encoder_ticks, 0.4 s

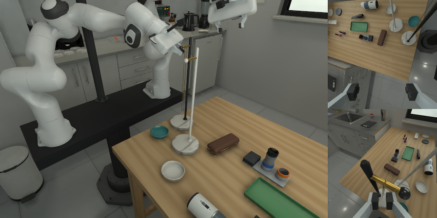R joints -37 -54 83 123 62 20 -7, 447 143 376, 76 34 -56, 41 -91 0, 12. L joints -6 -25 2 123 21 65 85, 543 342 461, 32 -29 -90, -95 -13 -30, 80. Camera 1001 -449 603, -63 56 -54, 67 74 -1
1624,1433,2994,3448,2751,2280,1967,12,1978,1766,2068,3442,2284,2792,3012,80

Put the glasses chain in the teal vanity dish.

1603,1442,3014,3436,2756,2267,1958,12,1978,1767,2068,3442,2284,2792,3012,80
